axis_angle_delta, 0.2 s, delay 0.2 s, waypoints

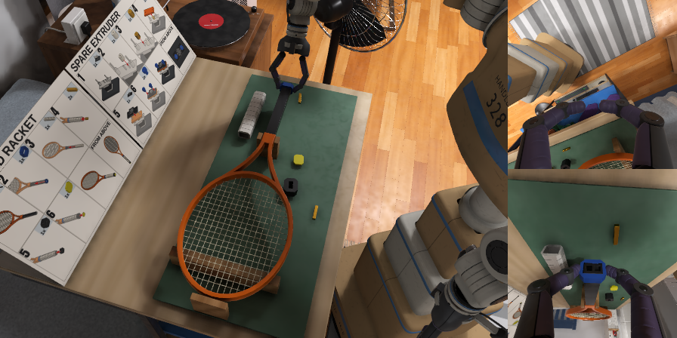R 379 -509 74, 24 42 -88, -87 49 0, 32, tips 0 -24 145, 0 25 146. L 329 247 180, 0 0 -100, 82 57 0, 18, tips 0 18 130, 0 -17 130. Base. Camera 696 386 975, -14 -56 -82, -97 23 0

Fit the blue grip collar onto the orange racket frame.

right position: 3.4 6.1 0.0; gripper: 1.8; thumb: 0.0 2.2 -0.8; index: 0.0 -3.1 -1.3
left position: 0.0 0.0 0.0; rotation: -0.98 0.21 0.01 0.1; gripper: 1.8; thumb: 0.0 0.0 0.0; index: 0.0 -0.1 0.0
base: 0.0 0.0 0.0
